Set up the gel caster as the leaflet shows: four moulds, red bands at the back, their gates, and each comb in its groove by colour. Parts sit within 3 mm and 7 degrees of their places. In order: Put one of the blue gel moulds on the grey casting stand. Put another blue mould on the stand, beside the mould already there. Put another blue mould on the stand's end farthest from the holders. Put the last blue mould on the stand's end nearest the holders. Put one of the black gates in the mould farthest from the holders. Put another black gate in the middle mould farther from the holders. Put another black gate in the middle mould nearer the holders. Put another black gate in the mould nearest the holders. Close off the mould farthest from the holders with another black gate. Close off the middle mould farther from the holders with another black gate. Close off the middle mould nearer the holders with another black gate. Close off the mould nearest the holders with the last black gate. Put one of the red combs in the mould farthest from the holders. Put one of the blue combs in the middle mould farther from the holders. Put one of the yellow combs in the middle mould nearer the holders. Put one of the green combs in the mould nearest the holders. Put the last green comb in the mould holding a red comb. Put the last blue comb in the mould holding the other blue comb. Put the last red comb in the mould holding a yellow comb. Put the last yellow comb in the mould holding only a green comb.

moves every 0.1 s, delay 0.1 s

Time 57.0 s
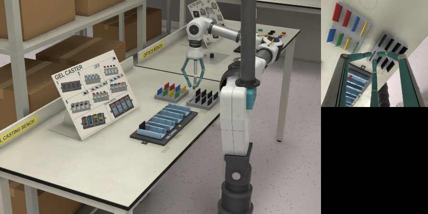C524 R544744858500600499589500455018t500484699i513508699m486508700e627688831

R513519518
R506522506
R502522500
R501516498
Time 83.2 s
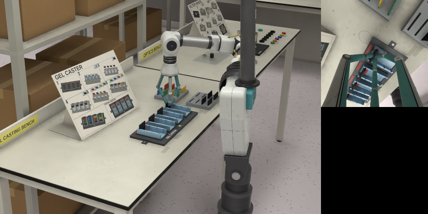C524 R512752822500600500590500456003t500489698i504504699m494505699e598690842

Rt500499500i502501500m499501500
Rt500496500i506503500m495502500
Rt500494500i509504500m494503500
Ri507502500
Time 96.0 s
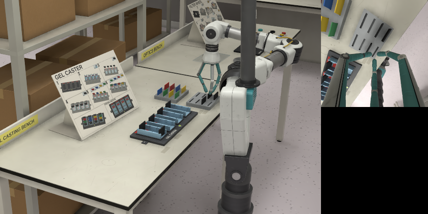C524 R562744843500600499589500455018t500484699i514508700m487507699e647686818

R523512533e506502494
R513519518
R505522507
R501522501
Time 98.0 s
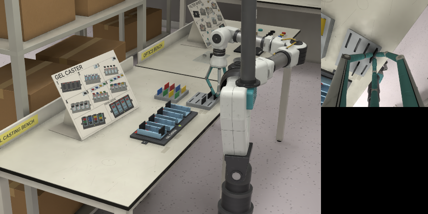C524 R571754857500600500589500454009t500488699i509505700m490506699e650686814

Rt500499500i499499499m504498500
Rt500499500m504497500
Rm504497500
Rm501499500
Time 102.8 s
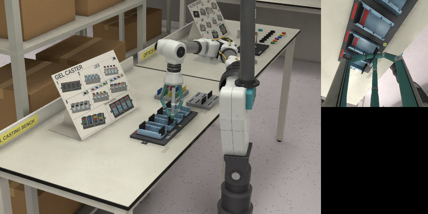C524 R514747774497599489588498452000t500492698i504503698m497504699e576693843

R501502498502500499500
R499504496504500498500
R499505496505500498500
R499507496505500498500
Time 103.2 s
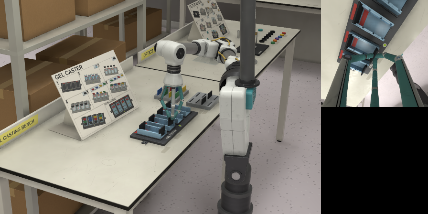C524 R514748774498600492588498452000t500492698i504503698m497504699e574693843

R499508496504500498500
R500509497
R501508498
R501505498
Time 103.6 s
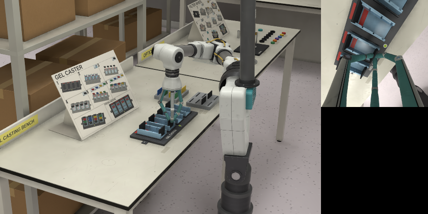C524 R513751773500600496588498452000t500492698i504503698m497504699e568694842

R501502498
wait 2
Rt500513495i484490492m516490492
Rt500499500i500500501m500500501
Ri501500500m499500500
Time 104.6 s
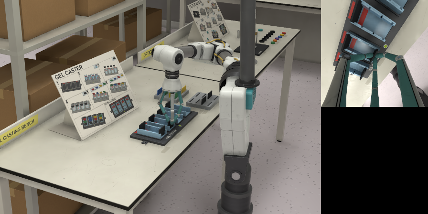C524 R513752773500600496588498452005t500489698i507505699m495505699e569695842

Rt500494501i506503501m492503501
Rt500497501
Rt500501500m498500500
R501492499t500501500i501500500
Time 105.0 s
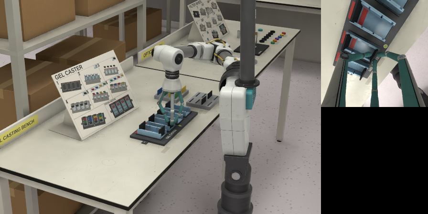C524 R513753773500600496588498452018t500483699i512508699m487508700e569695842

R501481499i501500500
R504475504
R510476514501500500500
R518483528
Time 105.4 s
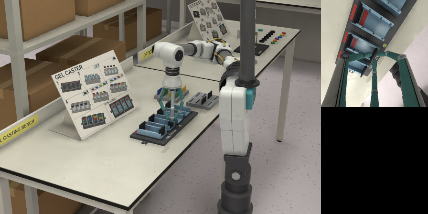C524 R514748774500600496588498452019t500484699i513508699m487508699e569694843

R527491541
R532496549501499500500
R534498553
R534499553
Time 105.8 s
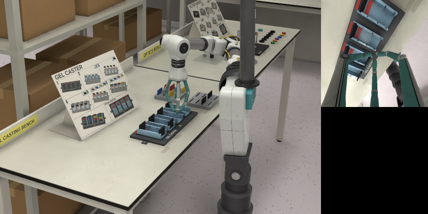C524 R521744786500600497588498452019t500484699i513508699m487508699e588690843

R534499553e577487479
R534499553502499500500e570490476
R535498553
R535499553
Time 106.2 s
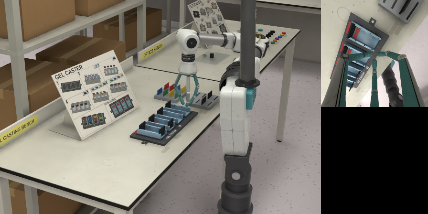C524 R531744803500600497588499453019t500484699i513508699m487508699e615686837

R534498553
R534499554502499500500e542495474
R534499554e536497476
R532502549e527499480
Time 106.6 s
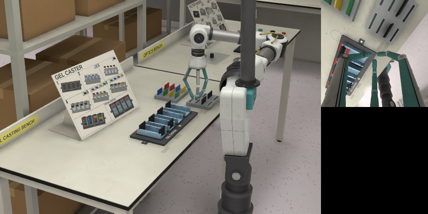C524 R545744825500600498589499454019t500484699i514508699m487508699e633683828

R527507541
R519513528
R510519515
R504521505
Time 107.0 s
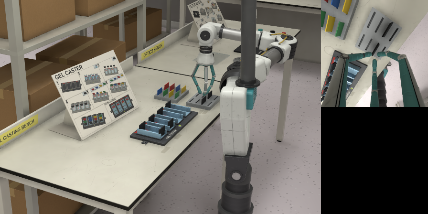C524 R554746841500600499589500454019t500484699i514508699m487508699e641682822

R501520500
R500515499
hold
R500502498
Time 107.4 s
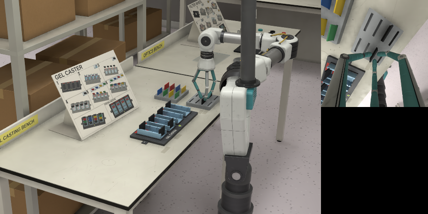C524 R555754842500600500589500454019t500484699i514508699m487508699e642682821

hold
hold
hold
Rt500504500i496498500m504497500
hold
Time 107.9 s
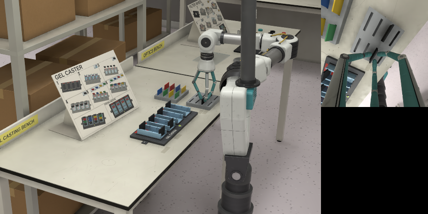C524 R555754842500600500589500454019t500484699i514508699m487508699e642682821

Rt500504500i496497500m504498500
Rt500504500i496497500m504498500
Rt500504500i496498500m504498500
Rt500499500i496497500m504497500
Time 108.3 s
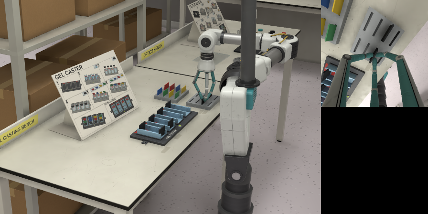C524 R555754842500600500589500454007t500489700i508505700m492505700e642682821

Rt500499500i501500500m504497500
Rm505497500
Rt500512496i488493494m511493494
Rt500522492i474485488m523486487
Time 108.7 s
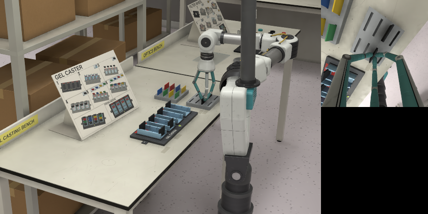C524 R555754842500600500589500454004t500488700i508505699m496503700e642682821

Rt500528487i466481481m531481480
Rt500526488
R500492499t500526488
R500480499t500525489e499502501
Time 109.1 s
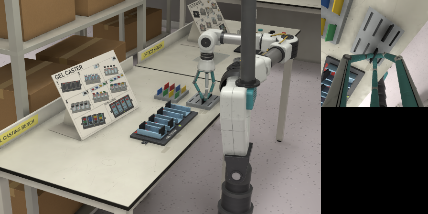C524 R555754842500600500589500454000t500492698i504504698m497503699e642682821

R498468496e496503503
R495461491
R488465480
R479477466499500500500
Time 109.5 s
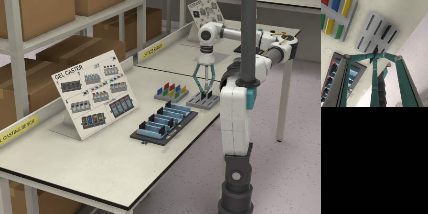C524 R554744841500600500589500454000t500492698i504504698m497504699e641682822

R471489454498500500500
R467496447497500501500e472504519
R466498445497500501500e468507521
R466499445497500501500
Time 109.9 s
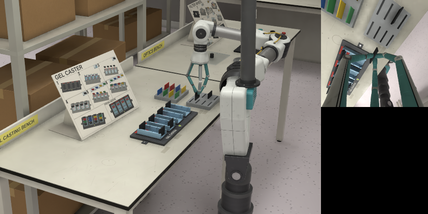C524 R544740826499600498589500454000t500492698i504504698m497504699e634682827

R466499445497500501500
R465499446497500501500
R466499446497500501500
R468499448497500501500
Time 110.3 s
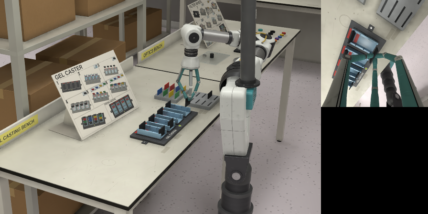C524 R532740807498600495589500454000t500492698i504504698m497504699e618685836

R474505457
R483512471
R492515484499500501500
R498511493
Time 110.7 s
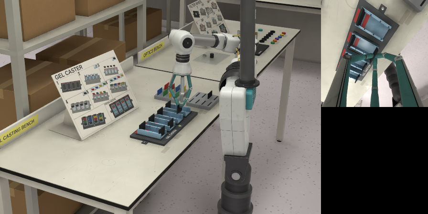C524 R523743793498600493589499454000t500492698i504504698m497504699e600688841

R500505497
hold
hold
hold
R500500499499501500500
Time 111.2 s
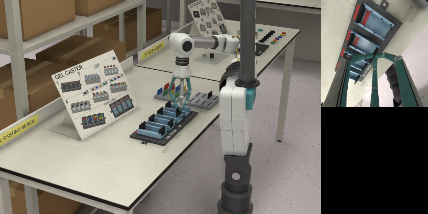C524 R523745792497600493589499454000t500492698i504504698m497504699e600689842

R500501499
R500502499499501499500
R500502499
R501502500
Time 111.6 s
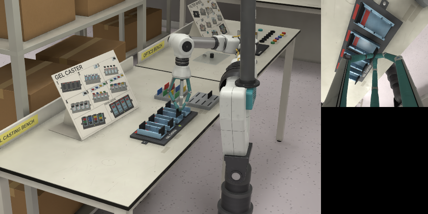C524 R523746792498600491589498453000t500492698i504504698m497504699e600689841

hold
R502501499501500500500
R501502498502500499500
R499504497503500499500
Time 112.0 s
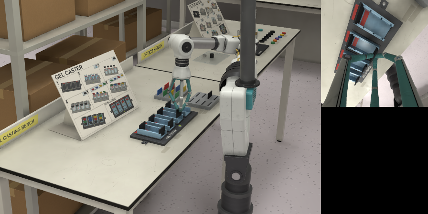C524 R523747793498600492588498453000t500492698i504504698m497504699e601689841

R498505496504500498500
R498507495505500498500
R499509495504500498500
R500509497503500498500
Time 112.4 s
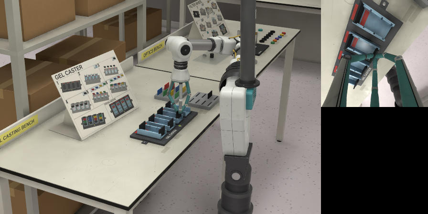C524 R523749792500600496588498453000t500492698i504504698m497504699e596690842

R501508498
hold
hold
hold
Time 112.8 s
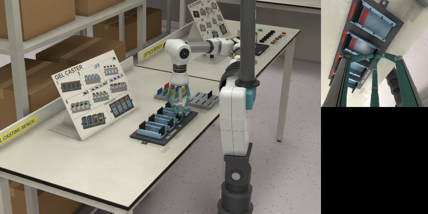C524 R523752792502600498588498453000t500492698i504504698m497504699e594691843

Rt500519492i476485487m523485487
Rt500507498i492495497m508495497
Rt500499500i501500500m499500500
Rt500499500i501500500m499500500
Rt500499500i501500500m499500500
Rt500499500i501501500m498501500
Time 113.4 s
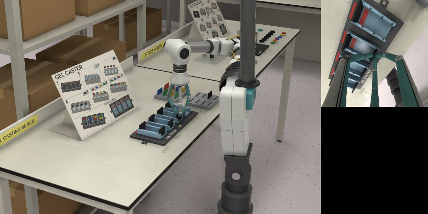C524 R523752792502600498588498453004t500489699i506505699m495505699e594691843

Rt500495500i505503500m494503500
Rt500493500i506502500m491504500
Rt500496500i505502500m493502500
Rt500500501
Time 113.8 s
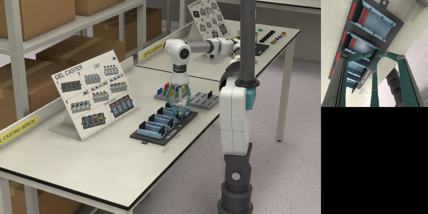C524 R523752792502600498588498453017t500483699i512507699m488508699e594691843

R501497498
R501488499
R502478500i501500501
R506475509
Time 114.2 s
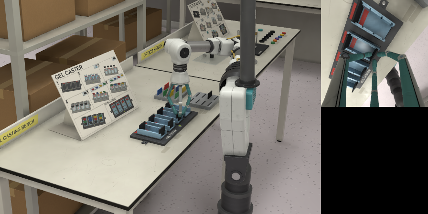C524 R523750792501600498588498453019t500484700i513508699m486508699e594691843

R514479520
R522487534
R530493545e565487483
R533497551501499501500e568488477
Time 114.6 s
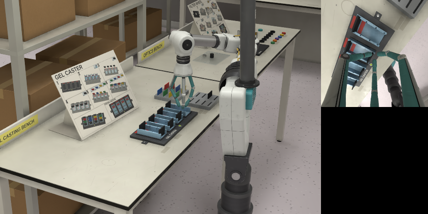C524 R528744800501600498588498453019t500484700i514508700m486508699e602688841

R534499553e565490474
R535499553e557492473
R535499553
R534498553
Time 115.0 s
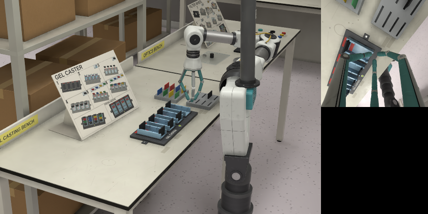C524 R539744819501600498589499454019t500484700i514508700m486508699e624684833

R534499553
R534499553
R535499553502500500500e524499482
R535498553
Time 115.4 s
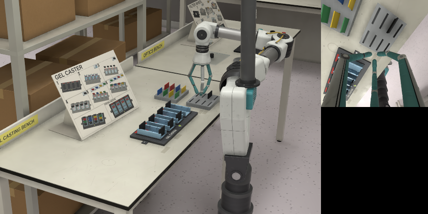C524 R551744839500600498589499454019t500484700i514508700m486508699e637682825

R533499551
R529504544
R523510534
R514517520
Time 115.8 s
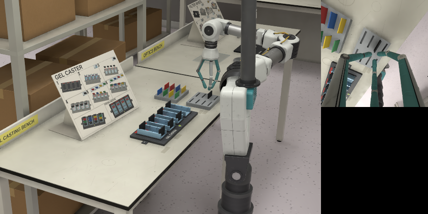C524 R562745856500600499589499454019t500484700i514508700m486508699e643681821

R506521509e502505499
R501521502
R500518499
R500511498
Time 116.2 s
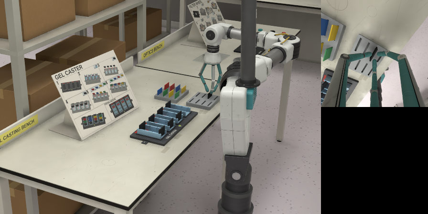C524 R564752860500600500589499454019t500484700i514508700m486508699e644682820

hold
hold
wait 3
R499498499
hold
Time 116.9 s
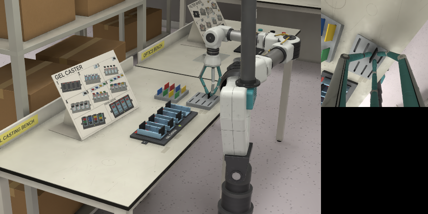C524 R564754860500600500589500454019t500484700i514508700m486508699e644682819

hold
hold
R500499499
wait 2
Rt500505500i495497500m504498500
hold
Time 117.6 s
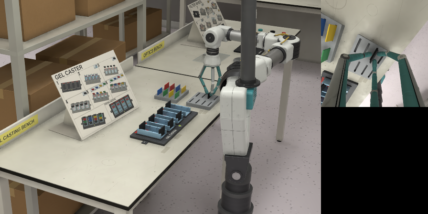C524 R564754860500600500589500454019t500484700i514508700m486508699e644682820

Rt500506500i495497500m504498500
Rt500505500i495497500m504497500
Rt500501499i495497499m504497500
Rt500500499i499499499m504497500
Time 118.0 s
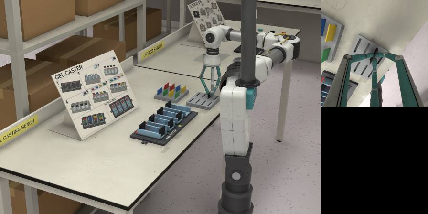C524 R564754860500600500589500454007t500490700i508505700m491506700e644682820

Rm505497499
Rm505497500
Rt500506498i492495497m507495497
Rt500516494i480488491m518488490
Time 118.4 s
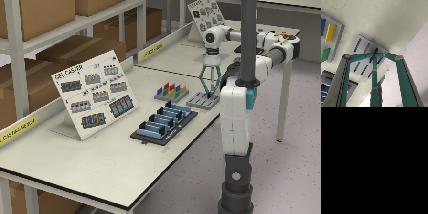C524 R564754860500600500589500454004t500489700i507505699m495504700e644682820

Rt500525489i470482483m529482482
Rt500527488i468481481m531481481
R500492499
R500480499t500525489
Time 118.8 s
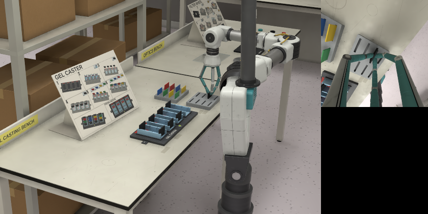C524 R564754860500600500589500454000t500491698i504503698m497503699e644682820

R498468496i469481482
R495460491e495499504
R488465480499499501500
R479476467
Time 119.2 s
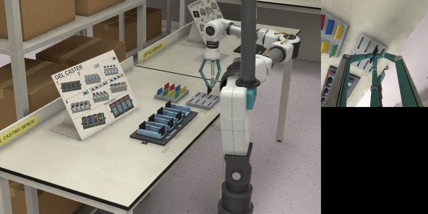C524 R563744859500600500589500454000t500491698i504503698m497503699e643681820

R472489456498500501500
R467496449e485503512
R466498447497500501500e482505514
R466498446497500501500e478506516
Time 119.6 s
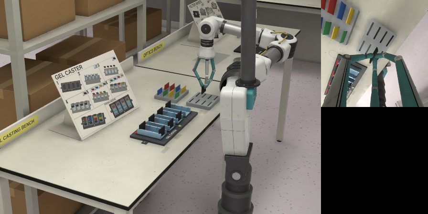C524 R553740844499600499589500454000t500491698i504503698m497503699e640681823

R466498446496500501500
R466499446497500501500
R466500447497500501500
R468500450497500501500
